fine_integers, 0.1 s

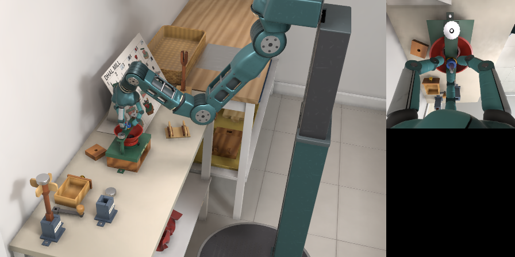R 542 81 163, -2 2 -100, -86 51 3, 32, tips 0 -25 152, 21 12 153, -21 12 153. Base. Camera -31 1494 1229, 18 -79 -58, -97 -25 4
54199,8122,16283,15522,-27200,-447,3238,0,-2465,15245,2128,1229,15259,-2100,1212,15256,0,0,0

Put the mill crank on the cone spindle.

54191,8301,18592,15593,-27187,-385,3768,0,-2657,15245,2302,1335,15263,-2304,1328,15243,1,0,1
